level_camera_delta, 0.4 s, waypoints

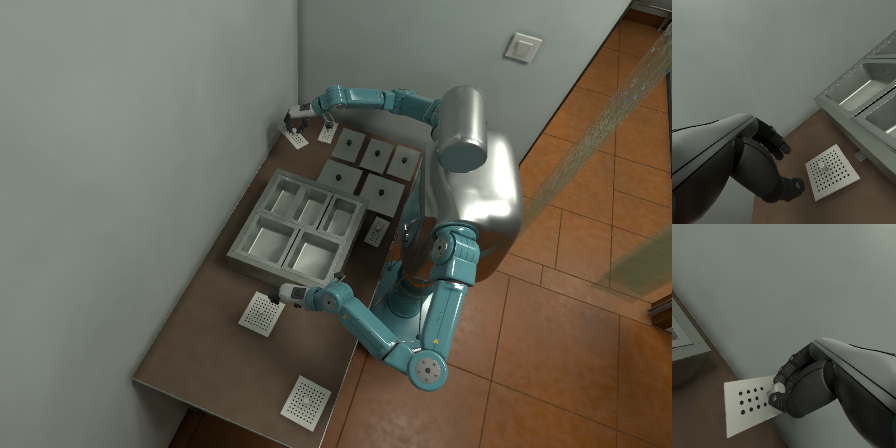R -70 1217 1138, -21 98 2, -97 -22 10, 10, tips 15 33 124, 22 59 125, 4 57 125. L -57 1218 457, -20 98 5, 95 21 -24, 40, tips 15 -20 124, 21 -74 125, 5 -75 125. Base. Camera 1426, 6 86 51, 100 -7 0

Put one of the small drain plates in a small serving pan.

R500500500500500500490t501512496i499491497m500497499 L500500500500500500499t500500500i500499500m500500500 B507539443
